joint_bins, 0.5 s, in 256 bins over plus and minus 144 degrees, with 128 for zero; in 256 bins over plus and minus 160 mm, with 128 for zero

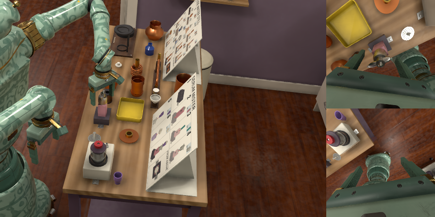R joints 127 38 -99 123 -102 103 -129, 401 -129 1000, 0 0 -100, 0 -100 0, 110. L joints -44 110 45 133 115 -86 -119, 382 303 880, 1 -1 -100, -39 -92 1, 86. Torso joints 240. Base. Camera 1005 -924 2066, -21 72 -66, 92 37 11

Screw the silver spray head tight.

128 128 128 128 128 128 128 255 132 130 123 128 127 131 182 200 129 128 128 128
